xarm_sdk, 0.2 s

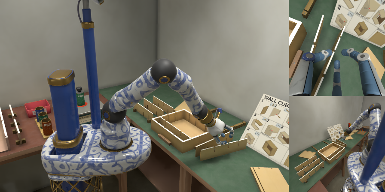R 610 77 108, 63 26 -73, 38 -93 0, 29, tips 0 -23 146, 20 11 147, -19 12 147. Base. Camera 216 -1082 838, -2 92 -40, 100 1 -1
arm.set_servo_cartesian([609.7, 77.0, 108.3, -180.0, -42.8, 22.2])
arm.set_gripper_position(175)
arm.move_thumb(0.0, -22.9, 146.3)
arm.move_index(19.8, 11.1, 146.6)
arm.move_middle(-19.2, 11.5, 146.5)
base.move(0.0, 0.0, 0.0)

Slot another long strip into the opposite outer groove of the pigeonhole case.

arm.set_servo_cartesian([609.7, 77.2, 106.7, -180.0, -42.9, 22.3])
arm.set_gripper_position(179)
arm.move_thumb(0.0, -23.2, 146.4)
arm.move_index(20.1, 11.1, 146.7)
arm.move_middle(-19.5, 11.9, 146.6)
